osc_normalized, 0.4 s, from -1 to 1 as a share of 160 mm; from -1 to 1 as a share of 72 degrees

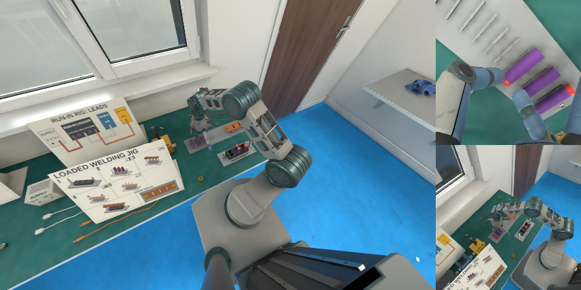R 547 18 42, 4 0 -100, -8 100 0, 22, tips 0 -20 157, 124 0 138, 0 21 157, -124 0 138. Base. Head -23 57. Camera 4 136 767, 50 -21 -84, -39 -92 0

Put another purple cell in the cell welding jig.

[0.003, -0.004, -0.109, 0.003, -0.012, -0.003, 0.73, 0.000, 0.000, 0.000, 0.000, 0.000, 0.000, 0.000, 0.000, 0.000, 0.000, 0.000, 0.000, 0.000, 0.000, 0.000, 0.000, 0.000]
